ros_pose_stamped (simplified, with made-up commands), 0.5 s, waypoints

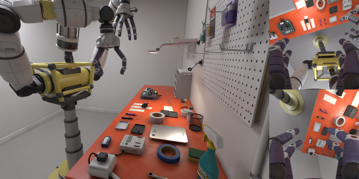R 603 -99 1236, 4 8 -100, 85 53 7, 115, tips 29 -72 234, 29 68 235, -29 68 235, -29 -68 235. L 535 200 1499, 0 0 -100, -7 -100 0, 202, tips 29 117 235, 29 -117 234, -29 -117 234, -29 117 234. Camera 1146 -841 1333, -43 87 -24, 89 45 0
right_pose: {position: {x: 0.6031, y: -0.0994, z: 1.2360}, orientation: {x: -0.484, y: -0.874, z: -0.045, w: 0.005}}
right_gripper: {position: 0.1147}
right_thumb: {thumb_x: 0.0295, thumb_y: -0.0720, thumb_z: 0.2343}
right_index: {index_x: 0.0295, index_y: 0.0683, index_z: 0.2346}
right_middle: {middle_x: -0.0295, middle_y: 0.0683, middle_z: 0.2346}
right_ring: {ring_x: -0.0295, ring_y: -0.0684, ring_z: 0.2346}
left_pose: {position: {x: 0.5352, y: 0.1999, z: 1.4987}, orientation: {x: -0.999, y: 0.036, z: -0.001, w: 0.000}}
left_gripper: {position: 0.2017}
left_thumb: {thumb_x: 0.0295, thumb_y: 0.1169, thumb_z: 0.2345}
left_index: {index_x: 0.0295, index_y: -0.1169, index_z: 0.2345}
left_middle: {middle_x: -0.0295, middle_y: -0.1169, middle_z: 0.2345}
left_ring: {ring_x: -0.0295, ring_y: 0.1169, ring_z: 0.2345}

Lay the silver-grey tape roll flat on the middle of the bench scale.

right_pose: {position: {x: 0.6979, y: -0.0321, z: 1.1398}, orientation: {x: -0.711, y: -0.697, z: -0.094, w: -0.003}}
right_gripper: {position: 0.1190}
right_thumb: {thumb_x: 0.0294, thumb_y: -0.0733, thumb_z: 0.2342}
right_index: {index_x: 0.0295, index_y: 0.0724, index_z: 0.2345}
right_middle: {middle_x: -0.0295, middle_y: 0.0724, middle_z: 0.2345}
right_ring: {ring_x: -0.0295, ring_y: -0.0726, ring_z: 0.2345}
left_pose: {position: {x: 0.5350, y: 0.2000, z: 1.4988}, orientation: {x: -0.999, y: 0.036, z: 0.000, w: 0.000}}
